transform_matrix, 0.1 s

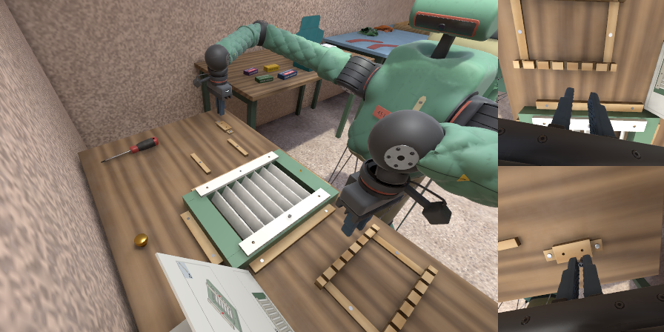R 620 -456 73, 0 0 -100, 10 -99 0, 8. L 664 221 144, -1 0 -100, 99 -10 -1, 22. Camera 990 320 532, -42 -62 -67, -84 54 3
right matrix: 0.995 0.103 -0.002 0.620 0.103 -0.995 -0.001 -0.456 -0.002 0.000 -1.000 0.073; gripper: 0.008
left matrix: 0.105 0.994 -0.006 0.664 0.995 -0.105 0.001 0.221 0.001 -0.006 -1.000 0.144; gripper: 0.022

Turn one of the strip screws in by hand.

right matrix: 0.989 0.147 -0.002 0.627 0.147 -0.989 0.001 -0.430 -0.002 -0.001 -1.000 0.106; gripper: 0.000
left matrix: 0.069 0.998 -0.007 0.677 0.998 -0.069 0.002 0.172 0.002 -0.007 -1.000 0.135
